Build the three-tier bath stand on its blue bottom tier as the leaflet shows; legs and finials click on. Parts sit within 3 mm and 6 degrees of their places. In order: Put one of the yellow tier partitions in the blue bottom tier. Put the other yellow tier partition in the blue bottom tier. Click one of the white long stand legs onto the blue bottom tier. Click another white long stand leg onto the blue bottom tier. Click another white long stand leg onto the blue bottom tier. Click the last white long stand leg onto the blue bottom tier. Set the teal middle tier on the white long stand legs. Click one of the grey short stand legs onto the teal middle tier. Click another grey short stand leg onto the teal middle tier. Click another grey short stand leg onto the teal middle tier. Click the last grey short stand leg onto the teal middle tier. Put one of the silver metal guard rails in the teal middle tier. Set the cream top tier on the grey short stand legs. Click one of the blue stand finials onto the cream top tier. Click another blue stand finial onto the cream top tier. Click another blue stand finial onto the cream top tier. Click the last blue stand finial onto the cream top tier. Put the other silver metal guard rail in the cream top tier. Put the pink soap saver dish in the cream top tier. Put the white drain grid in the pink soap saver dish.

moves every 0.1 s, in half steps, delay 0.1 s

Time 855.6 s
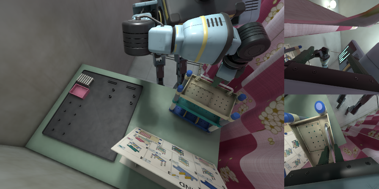C563 R571618325501600501554499584017e493569336 L625626384488419443492443582110e616670492

R460458505500510500500
R423476509500520500500
R397494514501526502500e402496523
R391504514503528501500e396502529
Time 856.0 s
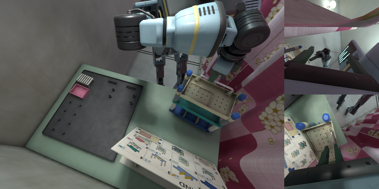C563 R559612326501600500562499578017e479567339 L625626384488419443492443582110e617670492

R393508515502528499500e397512533
R393514515500526500500e398520536
R393522515501526502500
R394532512501526502500
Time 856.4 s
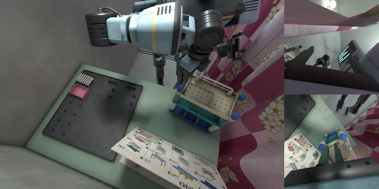C563 R536614329501600500577499564017e457571347 L625626384488419443492443582110e617670492

R398542511503524501500
R401544512503524501500
R401544514501524502500
R401546514500524500500e424556564
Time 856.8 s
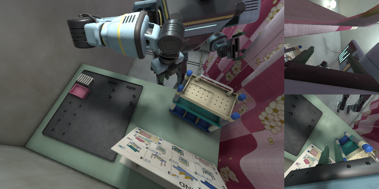C563 R513623331501600501588499548017e438583358 L625626384488419443492443582110e617670492

R401546514500524500500e429558570
R401546512501526502500
R403546512501526502500
R403546512501524502500
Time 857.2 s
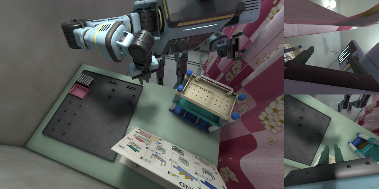C563 R492633334501600500595499530017e424597374 L625626384488419443492443582110e617670492

R401546514501524502500
R401546514501524502500
R401546512501524502500
R400544511501524502500
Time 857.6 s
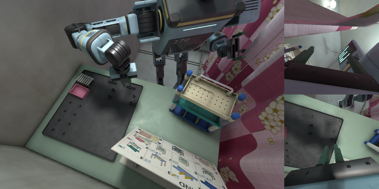C563 R470643337501600500599499512017e417611392 L625626384488419443492443582110e616670492

R401546512500524500500
R399546513498526501500
R399544513499526503500
R401544512501524502500e500506561
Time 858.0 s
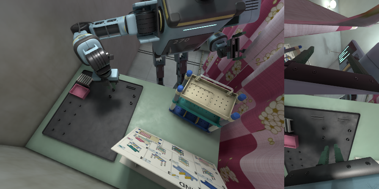C563 R448653339501600500600499493017e416620408 L625626384488419443492443582110e616670492

R403546512501524502500
R401546512499524503500
R401544512499524503500
R401546512501526502500e505510526
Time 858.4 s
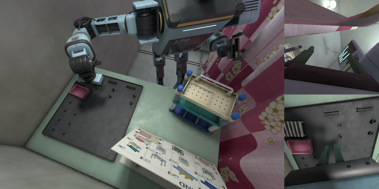C563 R427662342501600500597499475017e416620419 L625626384488419443492443582110e616670492

R411544511501524502500e504512518
R427536508499518503500e502506506
R447528505501512502500e501502502
R468522505500508500500
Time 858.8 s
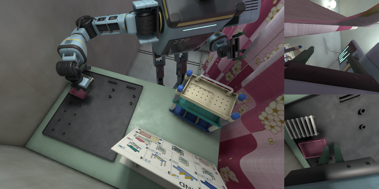C563 R409671344500600500592500460017e417621421 L625626384488419443492443582110e616670492

R484514501498504501500
R492508501
R497502499
hold
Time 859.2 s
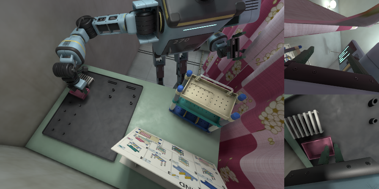C563 R405674344500600500591500458017e417622421 L625626384488419443492443582110e616670492

hold
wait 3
R501506497
R503514495
R501522496
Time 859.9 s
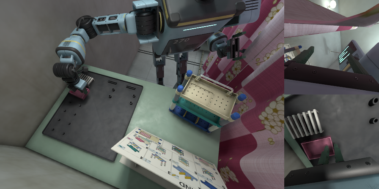C563 R406675343500600500591500458017e417621420 L625626384488419443492443582110e616670492

R499526498
R500522500
R501516502
hold
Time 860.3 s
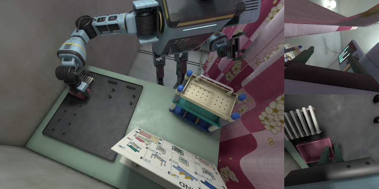C563 R406679343500600500591500458017e417621420 L625626384488419443492443582110e616670492

R500502500
hold
hold
R500500500500502500483
hold
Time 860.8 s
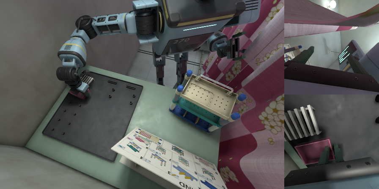C563 R406680343500600500590500457017e417621420 L625626384488419443492443582110e616670492

hold
hold
hold
hold
R500486500
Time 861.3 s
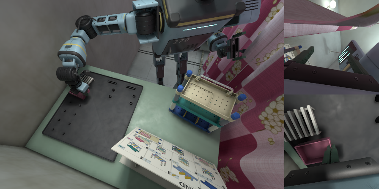C563 R406680343500600500590500457002e417621420 L625626384488419443492443582110e616670492

R502468499e500502500
R506450498e500502500
R515438495e499502492
R545436489
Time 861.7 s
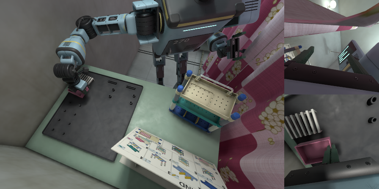C563 R407670343500600500590500457002e417622420 L625626384488419443492444582110e616670492

R578440480502502499500
R594448479
R598452477e496494463
R600454479499502498500
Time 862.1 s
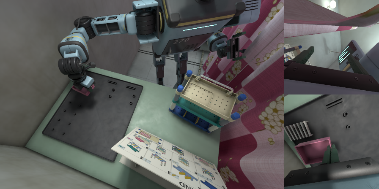C563 R426658339500600500590500456002e416619414 L625626384488419443492443582110e616670492

R602452476
R600452477500502500500
R600452477502502499500
R600454477501504497500
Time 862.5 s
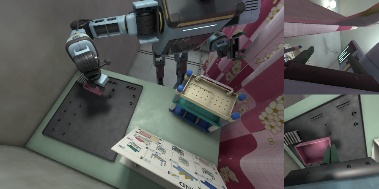C563 R447648334500600500589500455002e416614402 L625626384488419443492443582110e616670492

R600454477
R599454479500502500500
R600452479500502500500
R600452477
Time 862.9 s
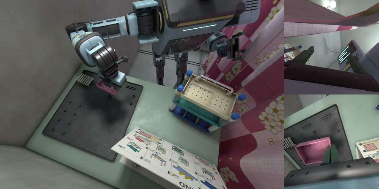C563 R469638330500600500588500453002e419607384 L625626384488419443492443582110e616670492

R598454477500502500500e537452416
R598454477e546446417
R599452479500502500500e551448419
R599454479500504500500e559448423
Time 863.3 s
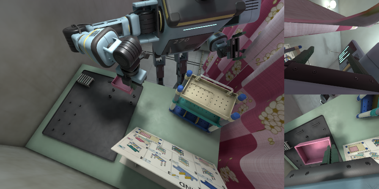C563 R491628326499600500587501451002e428596366 L625626384488419443492443582110e616670492

R600452477
R600454477499502498500
R598454477
R598454477500502500500
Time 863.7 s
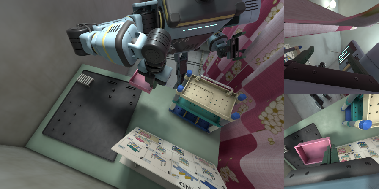C563 R512618321500600500587500450002e444585351 L625626384488419443492443582110e616670492

R600458479500502500500e587452452
R604472477e590454459
R606484477497504499500e592468460
R608494476e597480461
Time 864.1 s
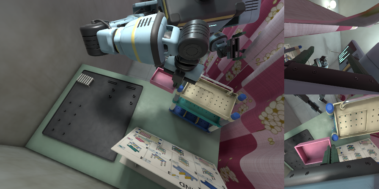C563 R535611317500600500586500448002e464576341 L625626384488419443492443582110e616670492

R608500476500502500500e599486467
R608502476500502500500e603486474
R604506476498502501500
R582516481497502499500
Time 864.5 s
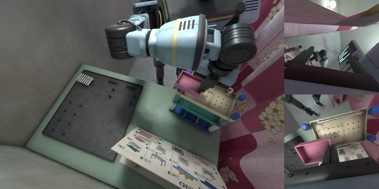C563 R558612312499600500585501447002e486573335 L625626384488419443492443582110e616670492

R555530488
R527534493
R509528497
R500516500
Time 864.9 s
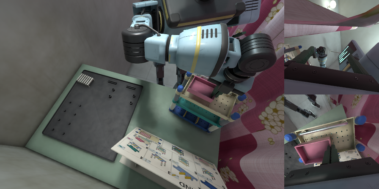C563 R566618310500600500584500446002e493576333 L625626384488419443492443582110e616670492

R498506501
R500502500
hold
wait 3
R500514500
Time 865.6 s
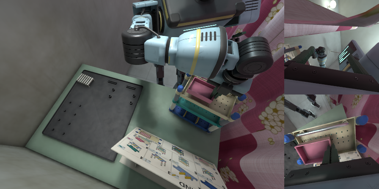C563 R566619310500600500584500446002e493576333 L625626384488419443492443582110e616670492

R501530502500502500500
R500532500
R500522500
R500518500
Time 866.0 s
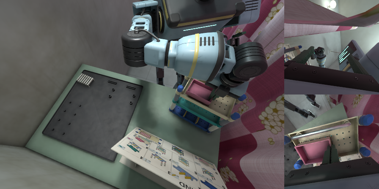C563 R566624310500600500584500446002e492579332 L625626384488419443492443582110e616670492

R498516501
R498510501
R500506500
hold
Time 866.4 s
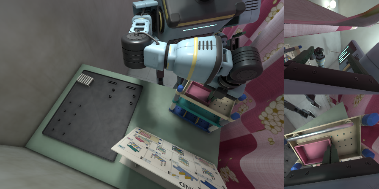C563 R566626310501600500584500445002e491580331 L625626384488419443492443582110e616670492

hold
hold
R500502500500500500540
R500498500500500500540
R500490500498498501540
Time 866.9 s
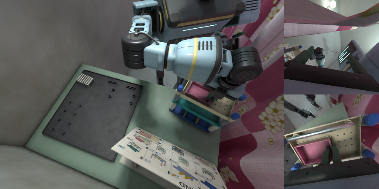C563 R566627310501600501584500445023e492580331 L625626384488419443492443582110e616670492

R496478501498498501540
R487466504500496500537
R472458510500492500500
R444456521500484500500
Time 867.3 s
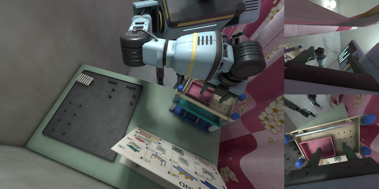C563 R563620311500600500586500449074e489577333 L625626384488419443492443582110e616670492

R417460530500476500500
R402472535502472499500
R401486538502470499500
R401496538503470501500e408510533
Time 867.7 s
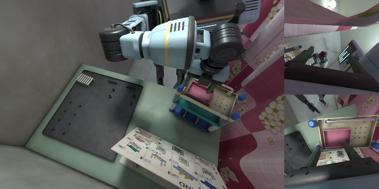C563 R544614318501600500594499467074e470577337 L625626384488419443492443582110e617670492

R400500536501470502500
R399504538500470500500
R399510538502470499500
R402522535503472501500
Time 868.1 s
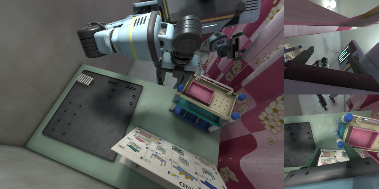C563 R522614326501600500599499488074e450582347 L625626384488419443492443582110e617670492

R406534534501472502500
R408540533501472502500
R408542535502472499500
R408544535502472499500
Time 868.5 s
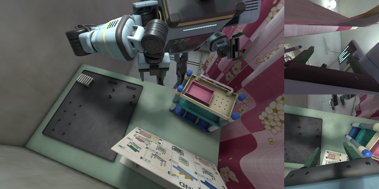C563 R501623333501600500600500509074e433593360 L625626384488419443492443582110e617670492

R406544534500474500500
R408542533500474500500
R408542533500472500500
R408542533501472502500
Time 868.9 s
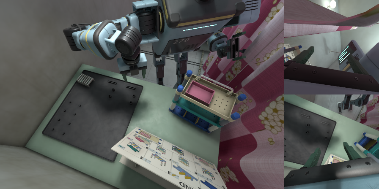C563 R481632340501600500596499529074e420604381 L625626384488419443492443582110e617670492

R408542535501472502500
R408544535500472500500e479548606 Le501500502
R408544533500472500500e487546606
R408544533500472500500e497522609 Le501500502
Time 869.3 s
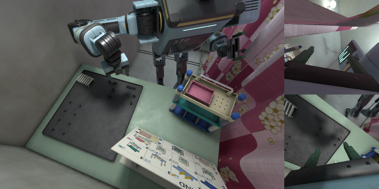C563 R461642347500600500587500549074e415614404 L625626384488419443492443582110e617670492

R406542534500474500500e502496613
R406542534498474501500e509478609
R406542534499472503500e514474592
R406542534499472503500e517488576
